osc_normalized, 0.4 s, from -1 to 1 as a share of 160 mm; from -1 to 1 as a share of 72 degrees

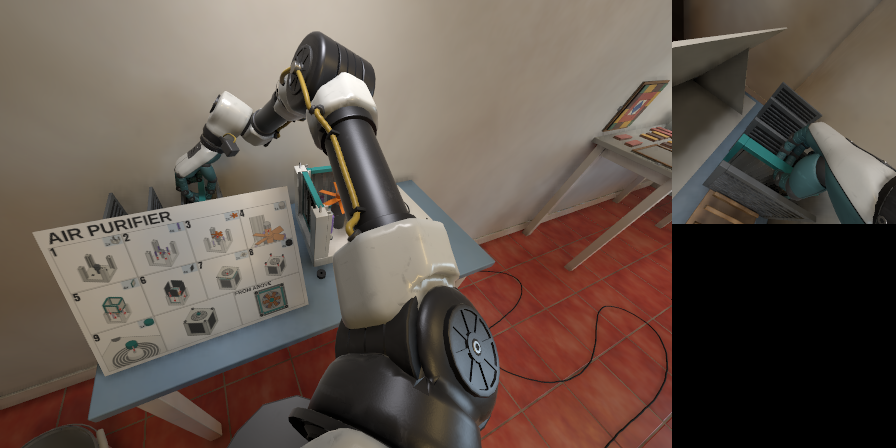R 576 -412 168, 1 0 -100, 65 76 0, 10, tips 15 37 123, 22 62 125, 3 62 124, -10 40 66, -21 39 60. Base. Head -64 42. Camera 77 -80 610, 26 -66 -70, -89 -44 9

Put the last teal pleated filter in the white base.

[0.000, 0.006, 0.313, 0.001, 0.001, -0.005, 1.00, 0.000, 0.000, 0.000, 0.000, 0.000, 0.000, 0.000, 0.000, 0.000, 0.000, 0.000, 0.000, 0.000, 0.000, 0.000, 0.000, 0.000, 0.000, 0.000, 0.000]
